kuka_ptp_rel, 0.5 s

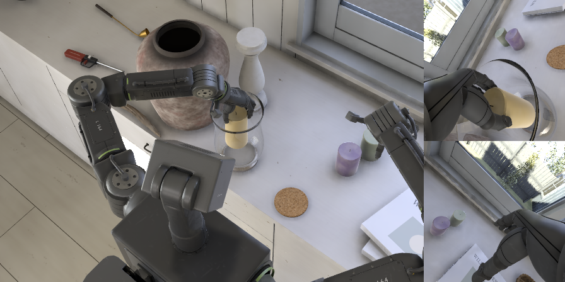R joints 123 43 -107 104 82 -71 63, 560 -153 1172, 0 0 -100, 100 0 0, 81, tips 13 -10 103, 18 89 104, 3 90 105, -11 90 102, -24 88 86. L joints 86 71 -88 117 75 -59 19, 495 258 1012, -5 9 -99, -86 49 9, 55, tips 15 -8 105, 19 -74 106, 4 -78 105, -11 -75 102, -23 -75 91. Torso joints 750. Camera -208 -370 2200, 40 43 -81, 65 -76 -8

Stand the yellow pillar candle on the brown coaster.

R: PTP_REL {A1 0.23, A2 -0.06, A3 0.04, A4 -0.15, A5 0.27, A6 -0.12, A7 -0.18}
L: PTP_REL {A1 13.52, A2 -3.22, A3 4.69, A4 -4.42, A5 12.05, A6 -13.75, A7 -2.18}
L: GRIP(39.2)
SET_torso({t1 -2.0})
